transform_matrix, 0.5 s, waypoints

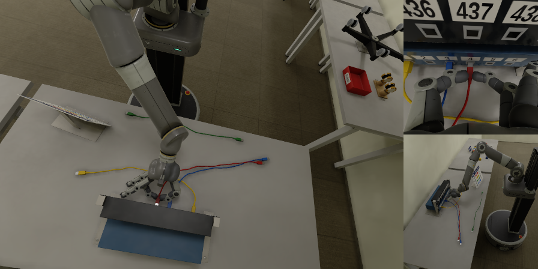R 747 122 61, 72 -6 -70, -9 -100 0, 6, tips 0 -17 158, 30 122 159, 0 13 160, -30 125 157. Base. Camera 801 163 820, -42 12 -90, -11 98 18
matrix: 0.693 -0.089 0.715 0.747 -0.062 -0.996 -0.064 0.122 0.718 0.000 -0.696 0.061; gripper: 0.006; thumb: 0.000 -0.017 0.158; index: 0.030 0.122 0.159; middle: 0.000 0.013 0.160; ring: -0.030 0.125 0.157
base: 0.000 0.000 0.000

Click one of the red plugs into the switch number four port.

matrix: 0.693 -0.089 0.715 0.755 -0.062 -0.996 -0.063 0.122 0.718 0.000 -0.696 0.062; gripper: 0.000; thumb: 0.000 0.000 0.148; index: 0.030 0.126 0.155; middle: 0.000 -0.013 0.142; ring: -0.030 0.126 0.156
